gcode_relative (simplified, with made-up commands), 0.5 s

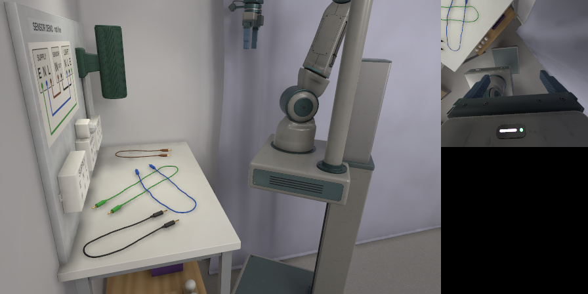R 293 -168 494, 0 0 -100, 0 -100 0, 110. Base. Camera -27 1028 507, 32 -88 -35, -94 -35 3

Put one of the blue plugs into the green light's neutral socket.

M100 (base) 34.6 4.5 15.5
